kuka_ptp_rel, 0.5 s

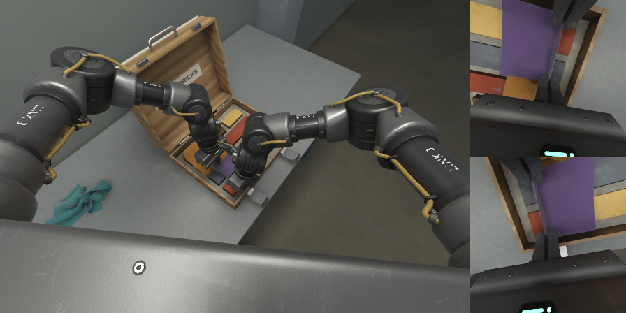R joints 70 1 -110 90 -61 -25 119, 415 20 73, 8 13 -99, 84 -54 0, 4. L joints 75 15 -115 86 -55 -5 37, 469 104 73, -9 -14 -99, -84 54 0, 4. Torso joints 935. Base. Head 6 60. Camera 117 7 774, 50 5 -87, 10 -100 0

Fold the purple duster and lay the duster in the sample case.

R: PTP_REL {A1 -1.61, A2 -1.74, A3 -0.41, A4 -0.20, A5 -0.22, A6 -1.70, A7 1.09}
R: GRIP(40.2)
L: PTP_REL {A1 -1.22, A2 2.16, A3 -0.40, A4 3.30, A5 0.79, A6 -2.66, A7 0.47}
L: GRIP(39.7)
